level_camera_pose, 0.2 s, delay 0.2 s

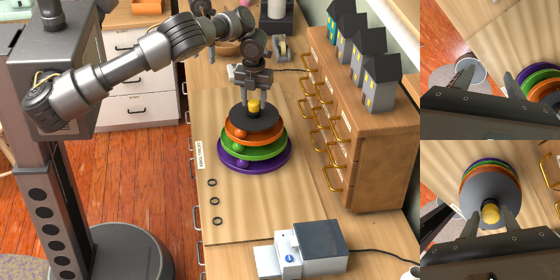R 86 960 1306, 0 100 0, 94 0 -33, 48. L -73 949 1577, 0 100 1, 77 0 -64, 64. Base. Camera 2020, -3 65 76, 100 5 0
R521740577500600500594500467048 L482737644500600501577500436064 B500500500

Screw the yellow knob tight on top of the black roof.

R522740576500600500579500561048
